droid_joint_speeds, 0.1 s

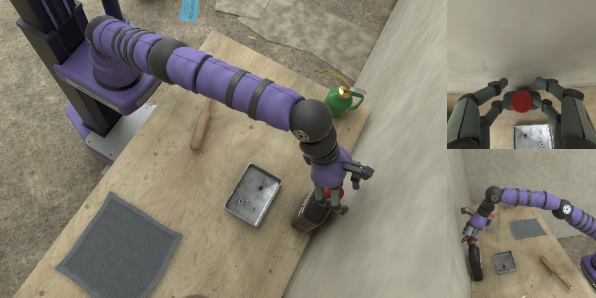R joints 20 51 36 32 -28 66 90, 816 -117 259, 58 -2 -81, -4 -100 0, 43, tips 18 -29 146, 18 30 146, -18 25 146, -18 -25 146. Torso joints 462. Camera 648 -450 1034, -13 34 -93, 86 50 6

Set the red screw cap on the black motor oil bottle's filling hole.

[0.01, -0.01, 0.00, 0.05, 0.00, -0.04, 0.01, 0.66, 0.000, 0.000, 0.000, 0.000, 0.000, 0.000, 0.000, 0.000, 0.000, 0.000, 0.000, 0.000, 0.000]
